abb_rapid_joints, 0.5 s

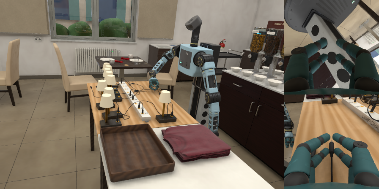R joints -19 70 -26 120 141 -34 -18, 317 -126 861, 20 92 -33, 98 -21 0, 3, tips 18 -10 131, 19 9 131, -19 13 132, -19 -13 132. L joints -5 33 -98 33 7 51 -146, -26 223 508, -10 -77 -63, 66 -53 53, 17, tips 19 17 131, 19 -17 131, -19 -16 131, -19 17 131. Torso joints 702. Base. Camera 966 1540 1465, -29 -89 -36, -96 28 7
T_ROB_R: MoveAbsJ [-19.0,70.2,-26.1,119.8,140.6,-33.9,-18.1], vmax, fine, tool0;
T_ROB_R: g_MoveTo 3.3;
T_ROB_R: Set_thumb [18.3,-10.0,131.1];
T_ROB_R: Set_index [18.6,9.5,131.2];
T_ROB_R: Set_middle [-18.6,12.5,132.1];
T_ROB_R: Set_ring [-18.6,-13.0,132.3];
T_ROB_L: MoveAbsJ [-5.5,33.1,-97.6,32.8,6.9,50.6,-146.0], vmax, fine, tool0;
T_ROB_L: g_MoveTo 17.2;
T_ROB_L: Set_thumb [18.6,16.8,131.2];
T_ROB_L: Set_index [18.6,-16.6,131.1];
T_ROB_L: Set_middle [-18.6,-16.4,131.0];
T_ROB_L: Set_ring [-18.6,16.7,131.1];
Set_torso [701.7];
Set_base [0.0,0.0,0.0];

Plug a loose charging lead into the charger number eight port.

T_ROB_R: MoveAbsJ [-11.8,77.6,-26.9,122.4,136.9,-35.8,-7.5], vmax, fine, tool0;
T_ROB_R: g_MoveTo 3.8;
T_ROB_R: Set_thumb [18.3,-9.4,130.5];
T_ROB_R: Set_index [18.6,9.1,130.8];
T_ROB_R: Set_middle [-18.6,4.9,128.9];
T_ROB_R: Set_ring [-18.6,-4.9,129.2];
T_ROB_L: MoveAbsJ [-5.5,33.1,-97.6,32.9,6.9,50.5,-145.9], vmax, fine, tool0;
T_ROB_L: g_MoveTo 17.6;
T_ROB_L: Set_thumb [18.6,16.4,130.7];
T_ROB_L: Set_index [18.6,-17.2,130.6];
T_ROB_L: Set_middle [-18.6,-16.8,131.1];
T_ROB_L: Set_ring [-18.6,16.5,131.1];
Set_base [0.2,0.1,0.0];
